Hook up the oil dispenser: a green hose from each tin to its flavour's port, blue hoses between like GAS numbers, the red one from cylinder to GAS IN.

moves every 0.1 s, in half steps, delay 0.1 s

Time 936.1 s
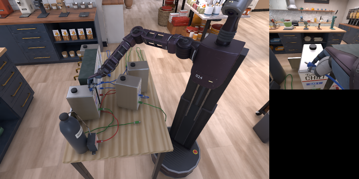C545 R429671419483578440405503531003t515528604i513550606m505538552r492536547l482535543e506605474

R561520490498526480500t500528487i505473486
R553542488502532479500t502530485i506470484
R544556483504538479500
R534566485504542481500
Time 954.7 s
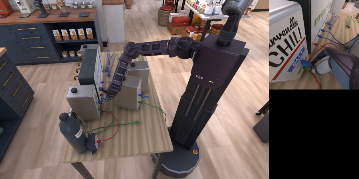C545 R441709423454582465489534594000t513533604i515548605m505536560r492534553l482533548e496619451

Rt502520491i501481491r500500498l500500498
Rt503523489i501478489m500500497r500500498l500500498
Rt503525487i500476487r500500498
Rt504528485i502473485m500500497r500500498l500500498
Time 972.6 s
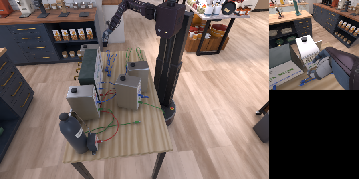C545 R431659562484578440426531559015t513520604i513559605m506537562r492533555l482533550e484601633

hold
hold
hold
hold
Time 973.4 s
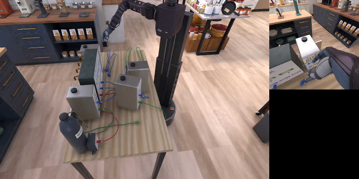C545 R431659562484578440426531559015t513520604i513559605m506537562r492533555l482533550e484601633

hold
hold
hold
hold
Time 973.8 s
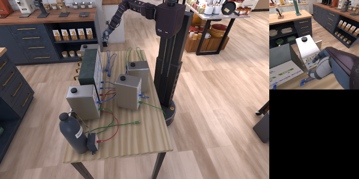C545 R431659562484578440426531559015t513520604i513559605m506537562r492533555l482533550e484601633

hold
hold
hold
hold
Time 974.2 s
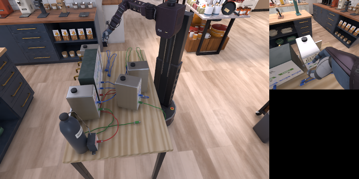C545 R431659562484578440426531559015t513520604i513559605m506537562r492533555l482533550e484601633

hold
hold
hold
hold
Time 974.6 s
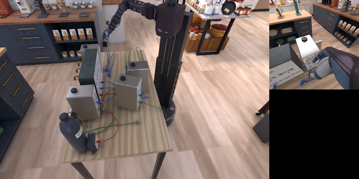C545 R431659562484578440426531559015t513520604i513559605m506537562r492533555l482533550e484601633

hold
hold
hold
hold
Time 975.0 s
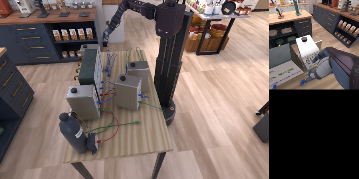C545 R431659562484578440426531559015t513520604i513559605m506537562r492533555l482533550e484601633

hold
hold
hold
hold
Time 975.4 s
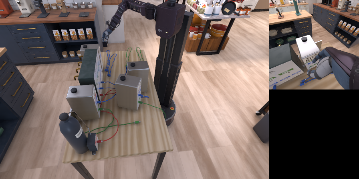C545 R431659562484578440426531559015t513520604i513559605m506537562r492533555l482533550e484601633

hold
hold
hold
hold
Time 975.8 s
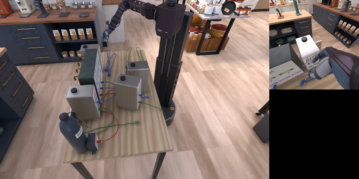C545 R431659562484578440426531559015t513520604i513559605m506537562r492533555l482533550e484601633

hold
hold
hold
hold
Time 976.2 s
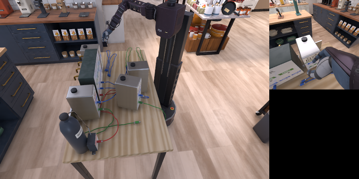C545 R431659562484578440426531559015t513520604i513559605m506537562r492533555l482533550e484601633

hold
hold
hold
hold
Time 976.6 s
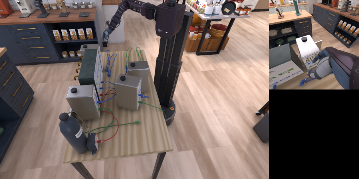C545 R431659562484578440426531559015t513520604i513559605m506537562r492533555l482533550e484601633

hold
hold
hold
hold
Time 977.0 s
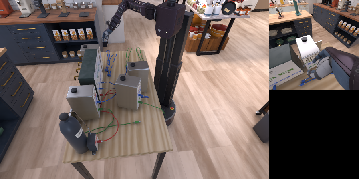C545 R431659562484578440426531559015t513520604i513559605m506537562r492533555l482533550e484601633

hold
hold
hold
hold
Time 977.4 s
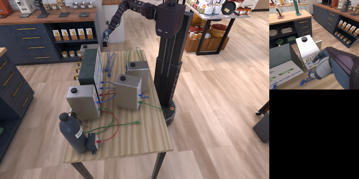C545 R431659562484578440426531559015t513520604i513559605m506537562r492533555l482533550e484601633

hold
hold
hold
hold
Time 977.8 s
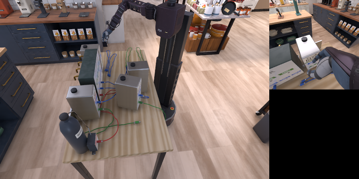C545 R431659562484578440426531559015t513520604i513559605m506537562r492533555l482533550e484601633

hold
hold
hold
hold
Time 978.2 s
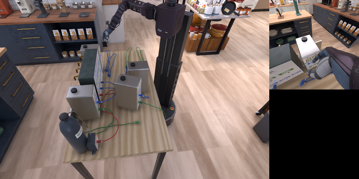C545 R431659562484578440426531559015t513520604i513559605m506537562r492533555l482533550e484601633

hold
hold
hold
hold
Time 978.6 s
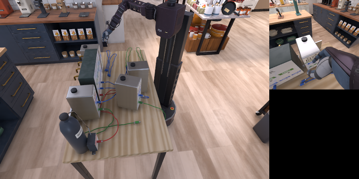C545 R431659562484578440426531559015t513520604i513559605m506537562r492533555l482533550e484601633

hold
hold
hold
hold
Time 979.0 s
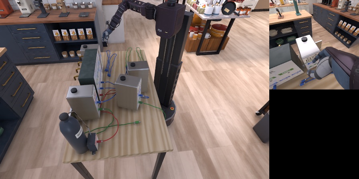C545 R431659562484578440426531559015t513520604i513559605m506537562r492533555l482533550e484601633

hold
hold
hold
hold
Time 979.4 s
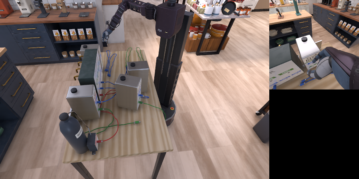C545 R431659562484578440426531559015t513520604i513559605m506537562r492533555l482533550e484601633

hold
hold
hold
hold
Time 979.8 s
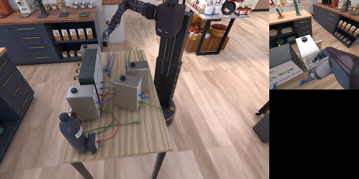C545 R431659562484578440426531559015t513520604i513559605m506537562r492533555l482533550e484601633

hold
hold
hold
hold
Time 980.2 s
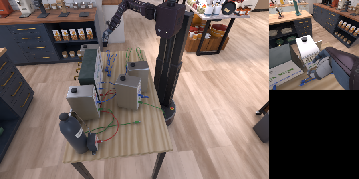C545 R431659562484578440426531559015t513520604i513559605m506537562r492533555l482533550e484601633

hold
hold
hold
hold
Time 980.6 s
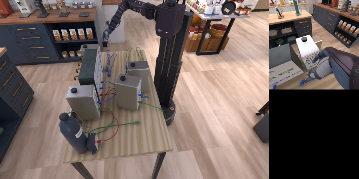C545 R431659562484578440426531559015t513520604i513559605m506537562r492533555l482533550e484601633

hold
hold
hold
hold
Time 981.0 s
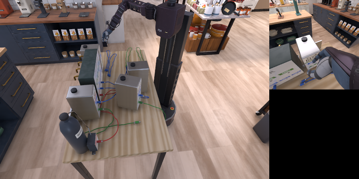C545 R431659562484578440426531559015t513520604i513559605m506537562r492533555l482533550e484601633

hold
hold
R503500495
R506510491501494496500
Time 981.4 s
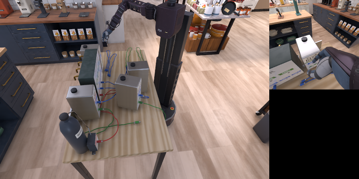C545 R431659562484578440426531559015t513520604i513559605m506537562r492533555l482533550e484601633

R512530479502482489500
R520550466501468482500
R530568454499458474500
R538582446494448471500
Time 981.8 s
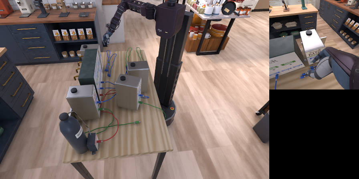C545 R435666557501579439420537548015t513520604i513559605m506537562r492533555l482533550e481602631

R544592441489444474500
R546594440482444479500
R540594445475448486500
R529596452471456497500
